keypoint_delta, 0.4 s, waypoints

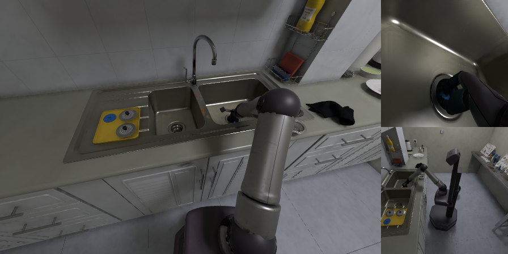R 280 692 666, 0 100 0, 19 0 98, 5, tips 15 38 123, 24 55 125, 5 61 126, -10 43 56, -22 42 51. Base. Head 2 48. Camera 1335, 0 75 67, 100 0 0

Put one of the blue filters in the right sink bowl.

R500501499494500471505500529t500480501i500511500m501511499r500498506l501498507
